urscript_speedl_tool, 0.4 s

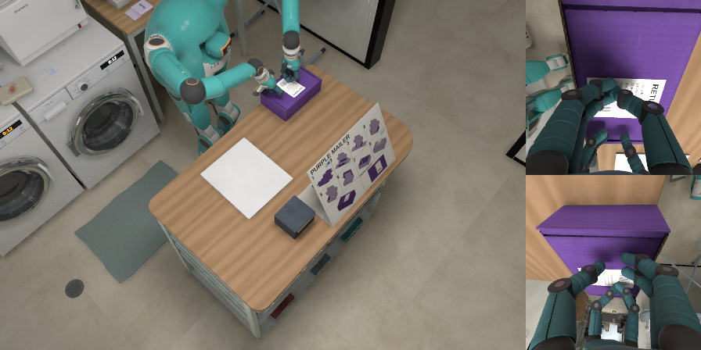R 4 1597 1309, 37 90 22, -72 13 68, 22, tips 0 -20 146, 12 18 146, -12 19 147. L 68 1604 1380, 0 100 -1, 71 -1 -71, 0, tips 0 2 144, 12 -4 146, -12 -3 146. Base. Camera 2575, -3 87 48, 100 4 0

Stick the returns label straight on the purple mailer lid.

speedl(in_tool([0.000, 0.000, 0.000, 0.00, 0.00, 0.00]), a=5) # right
rq_move(211) # right
set_thumb([0.000, 0.000, 0.000]) # right
set_index([0.000, 0.000, 0.000]) # right
set_middle([0.000, 0.000, 0.000]) # right
speedl(in_tool([-0.039, -0.060, 0.001, 0.00, 0.00, 0.00]), a=5) # left
rq_move(255) # left
set_thumb([0.000, 0.000, 0.000]) # left
set_index([0.000, 0.000, 0.000]) # left
set_middle([0.000, -0.003, 0.002]) # left
set_base([0.000, 0.000, 0.000])
